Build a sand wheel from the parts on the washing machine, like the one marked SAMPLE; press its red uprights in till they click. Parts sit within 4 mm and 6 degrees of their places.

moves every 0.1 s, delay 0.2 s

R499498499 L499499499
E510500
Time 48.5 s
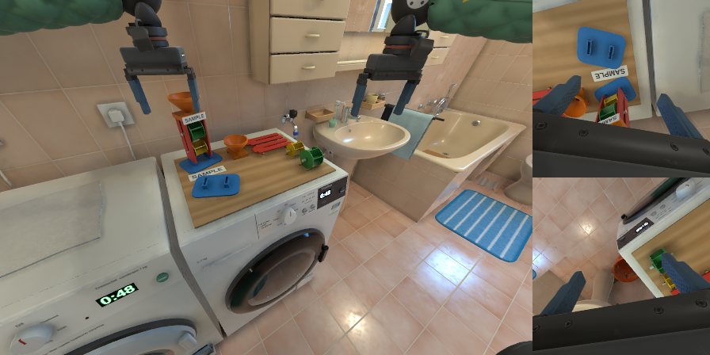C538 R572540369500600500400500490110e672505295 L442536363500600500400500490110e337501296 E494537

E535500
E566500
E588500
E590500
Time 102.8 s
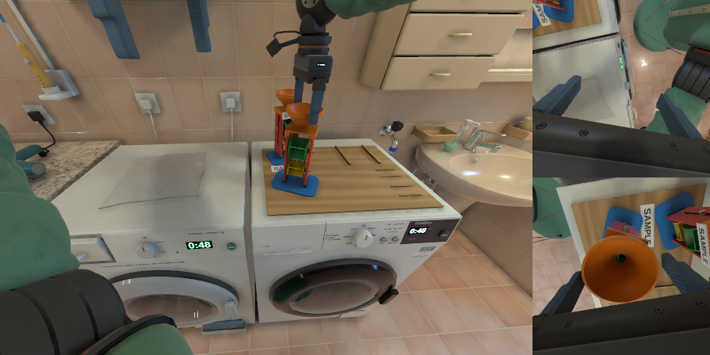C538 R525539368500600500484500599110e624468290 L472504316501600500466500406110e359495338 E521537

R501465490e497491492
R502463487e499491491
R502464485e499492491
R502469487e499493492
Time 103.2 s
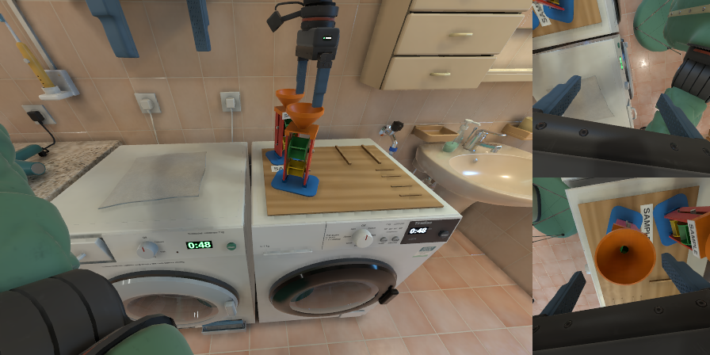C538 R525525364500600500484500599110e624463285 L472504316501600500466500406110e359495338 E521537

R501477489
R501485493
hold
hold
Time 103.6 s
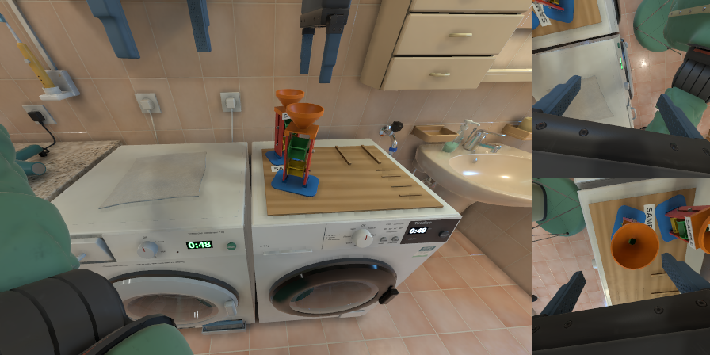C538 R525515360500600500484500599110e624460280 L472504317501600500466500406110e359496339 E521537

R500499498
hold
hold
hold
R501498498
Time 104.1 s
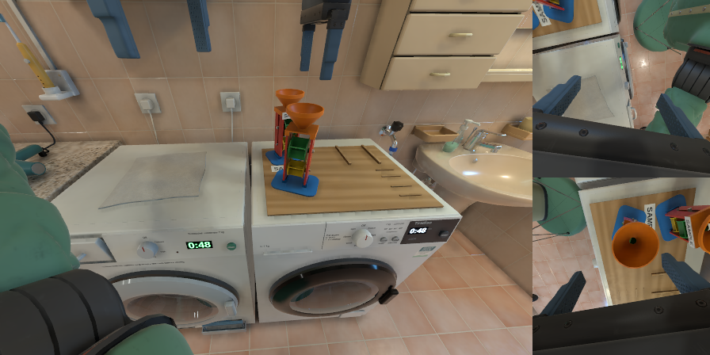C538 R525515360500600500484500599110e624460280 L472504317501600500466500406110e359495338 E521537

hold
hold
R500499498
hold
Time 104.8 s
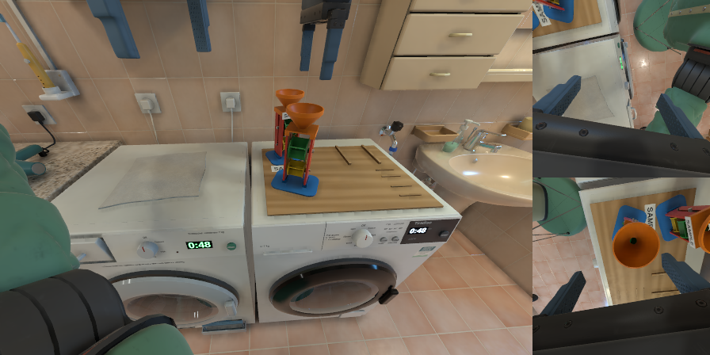C538 R525515360500600500484500599110e624460280 L472504317501600500466500406110e359495339 E521537

done
